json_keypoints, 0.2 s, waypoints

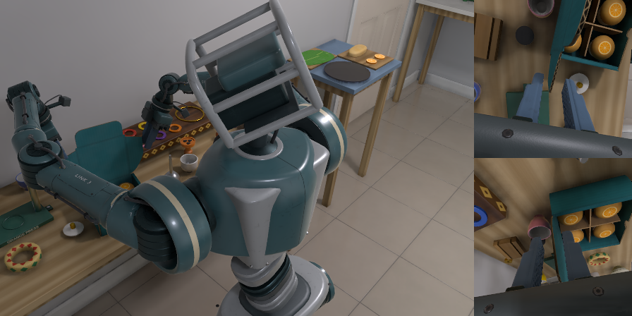R 577 -81 168, 9 46 -88, -98 19 0, 24. L 626 171 218, -6 -25 -97, -98 19 1, 24. Base. Camera -449 540 980, 57 -57 -59, -69 -72 4
{"right": {"points": [566.6, -136.3, 274.5, 598.5, -85.4, 168.3, 555.4, -77.0, 168.4]}, "left": {"points": [633.2, 201.4, 333.8, 604.9, 175.0, 218.1, 647.9, 166.8, 217.8]}, "base": [0.0, 0.0, 0.000]}

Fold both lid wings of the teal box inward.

{"right": {"points": [568.6, -124.2, 267.5, 600.7, -73.4, 161.3, 557.7, -65.0, 161.4]}, "left": {"points": [634.3, 197.8, 321.8, 605.6, 171.5, 206.2, 648.6, 163.2, 205.7]}, "base": [0.0, -0.1, 0.000]}
